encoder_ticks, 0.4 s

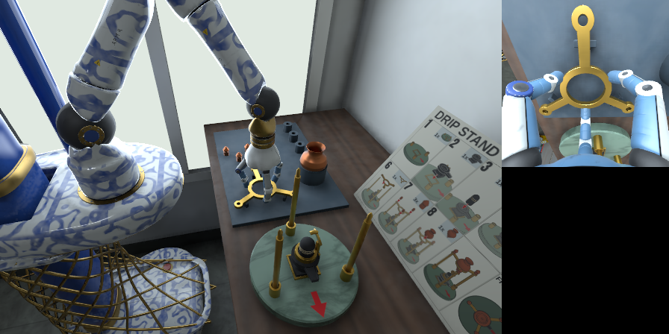R joints -22 31 -34 121 29 35 -2, 445 -43 36, 1 -1 -100, 87 -49 1, 74, tips 0 -44 146, 39 23 146, -38 22 146. Torso joints 497. Base. Camera 311 -586 574, 14 75 -64, 98 -19 -1
1794,2398,1665,3430,2374,2448,2027,74,0,-44,146,39,23,146,-38,22,146,497,0,0,2048

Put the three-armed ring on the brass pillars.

1758,2345,1622,3422,2320,2503,2070,59,0,-27,142,16,10,140,-16,9,140,497,0,0,2048
